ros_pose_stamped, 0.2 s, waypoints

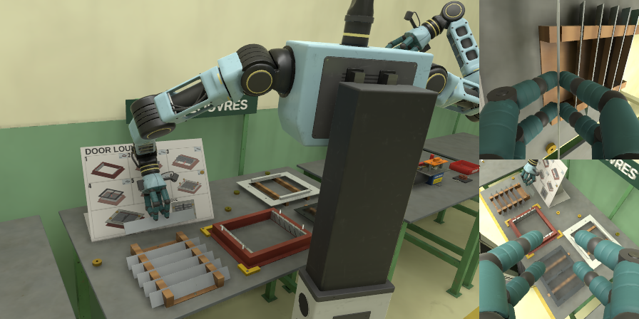R 326 -307 617, 20 73 -65, 96 -27 -1, 30, tips 19 -23 131, 19 23 131, -19 23 131, -19 -23 131. L 280 432 91, -54 -20 -82, -77 -28 58, 0, tips 19 5 130, 19 -7 130, -19 -6 130, -19 5 130. Base. Camera -759 504 685, 90 -27 -35, -26 -96 9
right_pose: {position: {x: 0.3255, y: -0.3075, z: 0.6167}, orientation: {x: -0.726, y: -0.549, z: -0.330, w: 0.253}}
right_gripper: {position: 0.0298}
right_thumb: {thumb_x: 0.0186, thumb_y: -0.0231, thumb_z: 0.1313}
right_index: {index_x: 0.0186, index_y: 0.0229, index_z: 0.1309}
right_middle: {middle_x: -0.0186, middle_y: 0.0229, middle_z: 0.1309}
right_ring: {ring_x: -0.0186, ring_y: -0.0229, ring_z: 0.1309}
left_pose: {position: {x: 0.2804, y: 0.4318, z: 0.0906}, orientation: {x: 0.780, y: -0.548, z: -0.174, w: 0.248}}
left_gripper: {position: 0.0000}
left_thumb: {thumb_x: 0.0186, thumb_y: 0.0050, thumb_z: 0.1302}
left_index: {index_x: 0.0186, index_y: -0.0067, index_z: 0.1303}
left_middle: {middle_x: -0.0186, middle_y: -0.0064, middle_z: 0.1301}
left_ring: {ring_x: -0.0186, ring_y: 0.0055, ring_z: 0.1296}
base: {forward: 0.0000, left: 0.0000, turn_left: 0.000}

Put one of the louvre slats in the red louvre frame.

right_pose: {position: {x: 0.3256, y: -0.3076, z: 0.6167}, orientation: {x: -0.725, y: -0.549, z: -0.330, w: 0.252}}
right_gripper: {position: 0.0302}
right_thumb: {thumb_x: 0.0186, thumb_y: -0.0232, thumb_z: 0.1316}
right_index: {index_x: 0.0186, index_y: 0.0234, index_z: 0.1315}
right_middle: {middle_x: -0.0186, middle_y: 0.0234, middle_z: 0.1315}
right_ring: {ring_x: -0.0186, ring_y: -0.0234, ring_z: 0.1315}
left_pose: {position: {x: 0.2839, y: 0.4215, z: 0.0912}, orientation: {x: 0.780, y: -0.548, z: -0.174, w: 0.248}}
left_thumb: {thumb_x: 0.0186, thumb_y: -0.0144, thumb_z: 0.1189}
left_index: {index_x: 0.0186, index_y: 0.0213, index_z: 0.1111}
left_middle: {middle_x: -0.0186, middle_y: 0.0213, middle_z: 0.1111}
left_ring: {ring_x: -0.0186, ring_y: -0.0210, ring_z: 0.1118}
base: {forward: -0.0002, left: 0.0000, turn_left: 0.000}
